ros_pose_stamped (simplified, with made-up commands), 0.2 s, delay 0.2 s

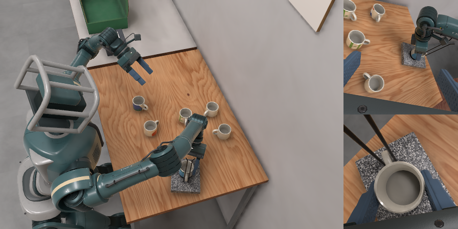R 465 -162 59, -34 -48 -81, -81 58 0, 57. L 390 165 299, 53 -64 -56, -49 -77 41, 110. Base. Camera 125 -753 1317, 24 55 -80, 94 -32 6
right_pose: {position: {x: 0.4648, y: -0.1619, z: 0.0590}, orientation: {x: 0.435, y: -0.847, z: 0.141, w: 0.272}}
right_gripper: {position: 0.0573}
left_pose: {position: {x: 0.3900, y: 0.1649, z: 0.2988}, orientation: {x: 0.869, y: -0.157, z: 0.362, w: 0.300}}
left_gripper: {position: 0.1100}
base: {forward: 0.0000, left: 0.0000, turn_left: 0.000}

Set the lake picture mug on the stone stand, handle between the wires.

right_pose: {position: {x: 0.4655, y: -0.1608, z: 0.0565}, orientation: {x: 0.435, y: -0.847, z: 0.141, w: 0.272}}
right_gripper: {position: 0.0470}
left_pose: {position: {x: 0.3900, y: 0.1649, z: 0.2987}, orientation: {x: 0.869, y: -0.157, z: 0.362, w: 0.300}}
